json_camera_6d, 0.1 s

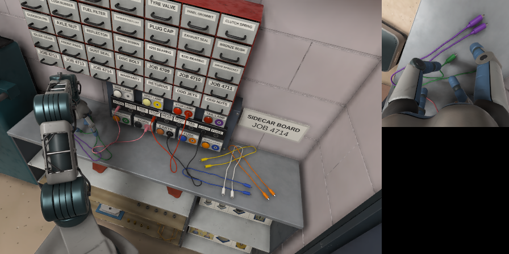R -525 -8 1155, -12 64 76, 48 -63 61, 32, tips 0 -26 158, 84 0 160, 0 25 157, -85 0 160. Base. Camera 1644, 14 -70 -70
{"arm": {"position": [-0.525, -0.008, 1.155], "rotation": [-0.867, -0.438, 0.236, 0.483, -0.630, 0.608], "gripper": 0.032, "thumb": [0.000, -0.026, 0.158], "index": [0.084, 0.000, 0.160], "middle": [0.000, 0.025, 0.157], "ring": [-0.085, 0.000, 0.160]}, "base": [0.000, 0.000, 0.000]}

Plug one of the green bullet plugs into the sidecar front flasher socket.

{"arm": {"position": [-0.538, -0.004, 1.169], "rotation": [-0.892, -0.403, 0.204, 0.433, -0.634, 0.640], "gripper": 0.025, "thumb": [0.000, -0.021, 0.158], "index": [0.124, 0.000, 0.138], "middle": [0.000, 0.021, 0.157], "ring": [-0.125, 0.000, 0.138]}, "base": [0.000, 0.000, 0.000]}
